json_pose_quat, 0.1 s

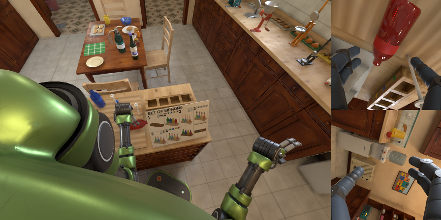R 514 -436 300, 64 -73 -24, 42 7 90, 80, tips 0 -49 146, 12 48 147, -12 48 147. L 371 423 139, 9 -12 -99, 50 86 -6, 89, tips 0 54 146, 12 -53 147, -12 -52 147. Base. Camera 94 31 934, 47 24 -85, 45 -89 0
{"right": {"position": [0.514, -0.436, 0.300], "rotation": [0.606, 0.673, 0.410, 0.109], "gripper": 0.080, "thumb": [0.000, -0.049, 0.146], "index": [0.012, 0.048, 0.147], "middle": [-0.012, 0.048, 0.147]}, "left": {"position": [0.371, 0.423, 0.139], "rotation": [0.060, 0.257, 0.963, -0.049], "gripper": 0.089, "thumb": [0.000, 0.054, 0.146], "index": [0.012, -0.053, 0.147], "middle": [-0.012, -0.052, 0.147]}, "base": [0.000, 0.000, 0.000]}

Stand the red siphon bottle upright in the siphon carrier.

{"right": {"thumb": [0.000, -0.048, 0.146], "index": [0.012, 0.049, 0.147], "middle": [-0.012, 0.049, 0.147]}, "left": {"position": [0.373, 0.420, 0.132], "rotation": [0.012, 0.347, 0.937, -0.026], "gripper": 0.090, "index": [0.012, -0.052, 0.147], "middle": [-0.012, -0.053, 0.147]}}
